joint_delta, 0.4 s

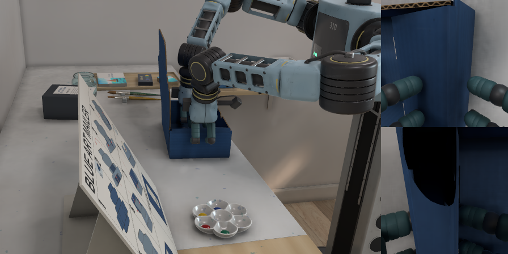R joints 107 17 -129 91 -75 64 155, 474 -101 -5, 1 -13 -99, 0 99 -13, 8, tips 19 -6 109, 19 18 107, -19 19 107, -19 -4 108. L joints 85 50 -92 103 -80 68 140, 471 126 54, 0 -37 -93, -1 93 -37, 37, tips 19 27 111, 19 -26 111, -19 -27 111, -19 27 111. Torso joints 638. Base. Camera 623 1107 486, -12 -92 -38, -99 11 5

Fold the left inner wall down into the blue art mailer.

R485481489482494503506499t500500500i500500501m500499501r500501499 L529412439473405570588501t500500500i500499500m500500501r500501500 T498 B500500500
